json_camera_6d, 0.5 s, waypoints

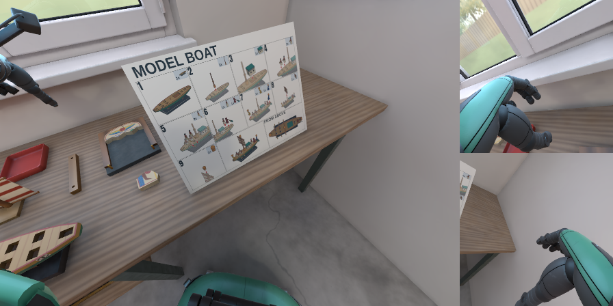R 387 -101 75, 23 35 91, 14 -94 33, 96, tips 15 -12 123, 21 106 124, 4 106 125, -13 107 122, -28 104 102. L -474 -149 382, -17 30 94, 81 58 -4, 58, tips 15 -10 124, 24 -83 125, 6 -83 125, -10 -41 65, -22 -39 60. Base. Camera 366, -6 -63 -77
{"right": {"position": [0.387, -0.101, 0.075], "rotation": [-0.964, -0.051, 0.260, 0.137, -0.935, 0.327], "gripper": 0.096, "thumb": [0.015, -0.012, 0.123], "index": [0.021, 0.106, 0.124], "middle": [0.004, 0.106, 0.125], "ring": [-0.013, 0.107, 0.122], "little": [-0.028, 0.104, 0.102]}, "left": {"position": [-0.474, -0.149, 0.382], "rotation": [0.560, -0.757, 0.337, 0.812, 0.582, -0.040], "gripper": 0.058, "thumb": [0.015, -0.010, 0.124], "index": [0.024, -0.083, 0.125], "middle": [0.006, -0.083, 0.125], "ring": [-0.010, -0.041, 0.065], "little": [-0.022, -0.039, 0.060]}, "base": [0.000, 0.000, 0.000]}

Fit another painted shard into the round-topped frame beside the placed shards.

{"right": {"position": [0.387, -0.101, 0.076], "rotation": [-0.964, -0.050, 0.260, 0.137, -0.935, 0.326], "gripper": 0.096, "thumb": [0.015, -0.012, 0.123], "index": [0.021, 0.106, 0.124], "middle": [0.004, 0.106, 0.125], "ring": [-0.013, 0.107, 0.122], "little": [-0.028, 0.104, 0.102]}, "left": {"position": [-0.474, -0.149, 0.382], "rotation": [0.558, -0.757, 0.339, 0.813, 0.581, -0.041], "gripper": 0.058, "thumb": [0.015, -0.010, 0.124], "index": [0.024, -0.083, 0.125], "middle": [0.007, -0.083, 0.126], "ring": [-0.010, -0.041, 0.065], "little": [-0.021, -0.039, 0.059]}, "base": [0.000, 0.004, 0.028]}
